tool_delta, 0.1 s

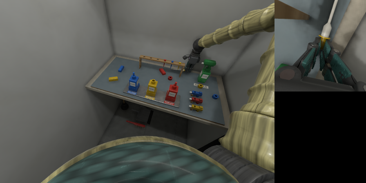R 452 598 760, 0 100 0, 29 0 96, 10. Camera 643, 0 76 65, 100 0 0

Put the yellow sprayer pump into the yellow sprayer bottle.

R501500459500500500490
